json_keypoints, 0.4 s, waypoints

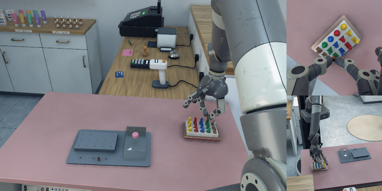R 614 -208 104, 0 0 -100, 91 42 0, 4, tips 0 -16 175, 30 100 174, 0 11 178, -30 101 174. Base. Camera -74 253 697, 81 -21 -55, -24 -97 1
{"arm": {"points": [614.6, -207.8, 224.3, 603.4, -212.7, 104.4, 625.2, -202.5, 104.3], "thumb": [0.0, -16.1, 175.4], "index": [30.3, 99.6, 174.0], "middle": [0.0, 11.3, 178.0], "ring": [-30.3, 100.7, 173.9]}, "base": [0.0, 0.0, 0.000]}

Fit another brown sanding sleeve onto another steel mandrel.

{"arm": {"points": [615.8, -244.8, 211.0, 606.7, -249.2, 91.1, 624.8, -240.7, 91.0], "thumb": [0.0, -11.4, 173.8], "index": [30.3, 99.5, 174.1], "middle": [0.0, 3.9, 175.2], "ring": [-30.3, 100.3, 174.1]}}
